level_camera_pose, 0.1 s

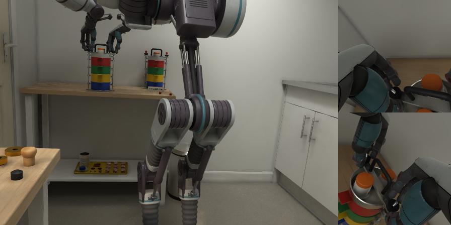R -344 -14 1749, -9 100 -2, -72 -5 69, 29, tips 22 33 153, 34 82 155, 9 82 154. L -491 -15 1726, 3 99 10, 72 5 -69, 29, tips 21 -33 153, 33 -83 154, 9 -83 155. Base. Camera 1023, 1 20 98, 100 -7 0
R414496687491600498428495569029t500500500i500500500m500500500 L377496681503599510572505431029t500500500i500500500m500500500 B500500500

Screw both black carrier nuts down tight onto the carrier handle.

R414496687491600498428495569027t500502500i500497500m500498500 L377497682503599510572505431026t500496500i500501500m500503500
